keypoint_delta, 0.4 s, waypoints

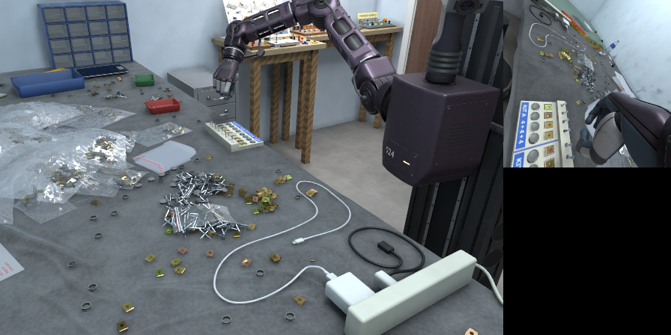R -68 383 1208, -8 100 2, -29 0 -96, 3, tips 15 28 90, 15 51 92, 5 36 62, -9 34 56, -18 33 50. Base. Camera 512, 0 45 89, 100 -1 0

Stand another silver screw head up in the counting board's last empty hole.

R491500504516501491518501499t500501500i500500500m500500500r500500500l500500500 B500500500
